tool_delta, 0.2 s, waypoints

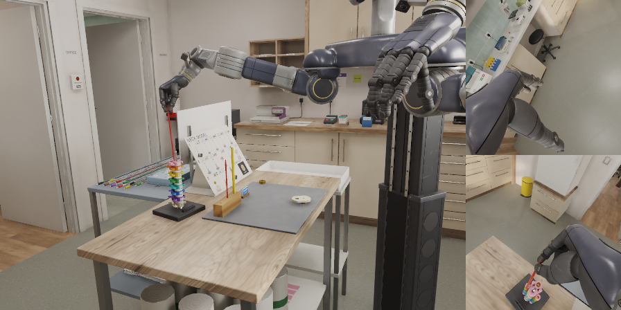R -252 138 1416, -7 92 -38, -98 1 19, 0, tips 15 39 125, 16 55 126, 7 44 67, -10 41 59, -21 40 54. L 258 66 577, 0 100 0, 92 0 40, 96, tips 15 12 123, 21 -106 124, 4 -106 125, -13 -107 122, -28 -104 102. Base. Camera 565, -1 23 97, 100 4 0

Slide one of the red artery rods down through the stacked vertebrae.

R500500500500500500500t501507498i501494498m500500500r500500500l500500500 L500500500500500500500 B500500500
